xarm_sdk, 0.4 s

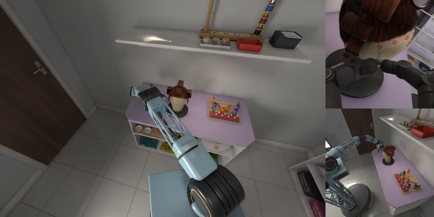R 827 46 170, -25 -96 -16, -90 17 40, 4, tips 0 -16 158, 30 106 172, 0 11 161, -30 106 172. Base. Camera 18 192 938, 66 -10 -74, -15 -99 0
arm.set_servo_cartesian([826.8, 46.0, 170.0, 111.2, -64.6, -34.1])
arm.set_gripper_position(20)
arm.move_thumb(0.0, -15.8, 158.1)
arm.move_index(30.3, 106.1, 171.6)
arm.move_middle(0.0, 11.1, 160.6)
arm.move_ring(-30.3, 106.1, 171.5)
base.move(0.0, 0.0, 0.0)

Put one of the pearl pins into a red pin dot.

arm.set_servo_cartesian([825.7, 40.9, 170.1, 111.2, -64.6, -34.0])
arm.set_gripper_position(0)
arm.move_thumb(0.0, -9.9, 154.9)
arm.move_index(30.3, 108.2, 170.5)
arm.move_middle(0.0, 1.3, 155.2)
arm.move_ring(-30.3, 108.2, 170.5)
